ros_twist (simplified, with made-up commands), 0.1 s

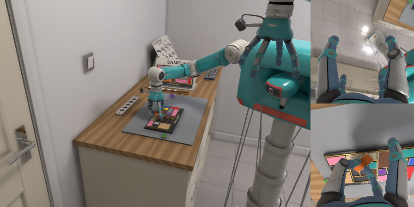R 283 -566 62, 0 -1 -100, -92 40 -1, 13, tips 0 -13 122, 77 0 121, 0 14 122, -80 0 120. L 480 58 501, 0 0 -100, 0 -100 0, 126, tips 0 73 123, 73 0 123, 0 -73 123, -73 0 123. Base. Camera 1136 318 695, -62 -65 -43, -73 69 2

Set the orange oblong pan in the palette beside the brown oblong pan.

right_twist: {linear: {x: -0.050, y: 0.163, z: -0.002}, angular: {x: -0.01, y: 0.00, z: -1.23}}
right_gripper: {position: 0.000}
right_thumb: {thumb_x: 0.000, thumb_y: 0.000, thumb_z: 0.000}
right_index: {index_x: 0.000, index_y: 0.000, index_z: 0.000}
right_middle: {middle_x: 0.000, middle_y: 0.000, middle_z: 0.000}
right_ring: {ring_x: 0.000, ring_y: 0.000, ring_z: 0.000}
left_twist: {linear: {x: 0.000, y: 0.000, z: 0.000}, angular: {x: 0.00, y: 0.00, z: 0.00}}
left_gripper: {position: 0.126}
left_thumb: {thumb_x: 0.000, thumb_y: 0.000, thumb_z: 0.000}
left_index: {index_x: 0.000, index_y: 0.000, index_z: 0.000}
left_middle: {middle_x: 0.000, middle_y: 0.000, middle_z: 0.000}
left_ring: {ring_x: 0.000, ring_y: 0.000, ring_z: 0.000}
cmd_vel: {linear: {x: 0.000, y: 0.000}, angular: {z: 0.00}}
